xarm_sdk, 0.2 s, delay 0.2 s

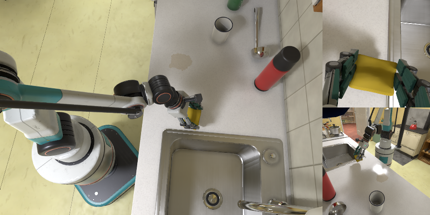R 481 -254 965, 34 -42 -84, -80 -60 -2, 71. Camera 207 -381 1897, 20 25 -95, 77 -64 0
arm.set_servo_cartesian([481.2, -253.7, 965.4, -178.7, -32.8, -53.7])
arm.set_gripper_position(506)

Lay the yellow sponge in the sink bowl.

arm.set_servo_cartesian([434.0, -344.5, 966.1, -179.3, -31.9, -64.5])
arm.set_gripper_position(502)
